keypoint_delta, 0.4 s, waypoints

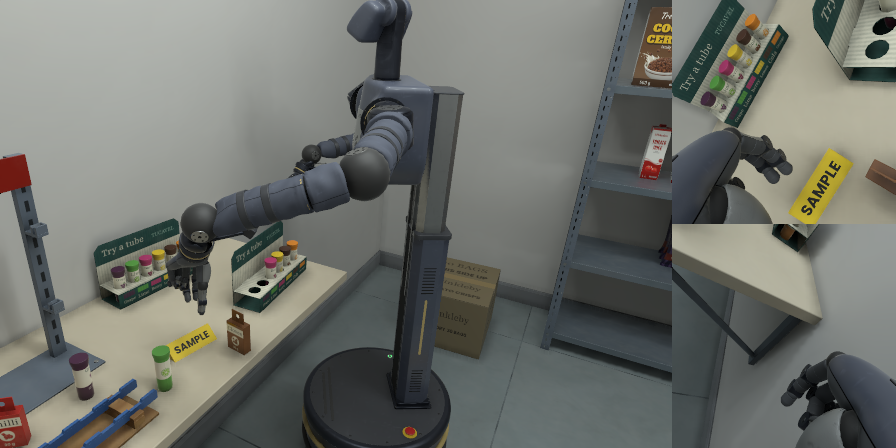R -145 659 1660, 0 100 0, -79 0 -62, 34, tips 15 13 124, 15 80 125, 7 43 75, -10 40 66, -21 39 59. L -276 564 882, -1 98 -18, 50 -15 -85, 60, tips 15 -9 125, 24 -84 125, 6 -85 126, -10 -40 66, -21 -39 60. Base. Camera 1502, 1 39 92, 100 -4 0

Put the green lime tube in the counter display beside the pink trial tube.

R500501500500499499500499499t500500500i500500500m500500499r500500500l500500500 L462501432549500528490500485t500500500i500500501m500500500r500500500l500500500 B500500500
